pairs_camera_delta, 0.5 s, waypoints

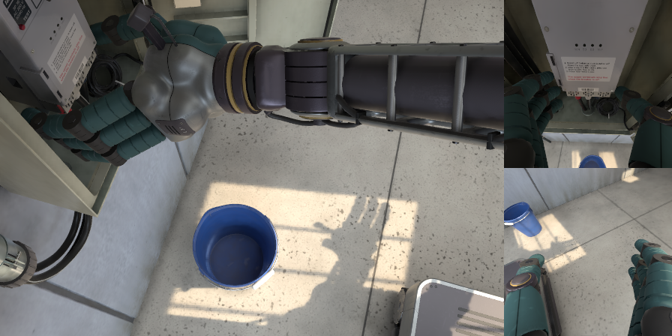R 937 74 1408, -66 -23 72, 67 -62 41, 202, tips 0 -119 232, 37 116 235, 0 116 235, -37 116 235. L -238 -126 678, -90 -8 42, 25 -89 37, 129, tips 0 79 232, 37 -88 235, 0 -78 235, -37 -77 235. Camera 1822, 1 -38 -92

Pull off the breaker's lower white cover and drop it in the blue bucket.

R: position x=+0 y=+0 z=+0 rotation rx=+0.1 ry=+0.0 rz=+0.0 | L: position x=+2 y=+1 z=+0 grip=-27 thumb thumb_x=+0 thumb_y=-19 thumb_z=+0 index index_x=+0 index_y=+0 index_z=+0 middle middle_x=+0 middle_y=+16 middle_z=+0 ring ring_x=+0 ring_y=+0 ring_z=+0
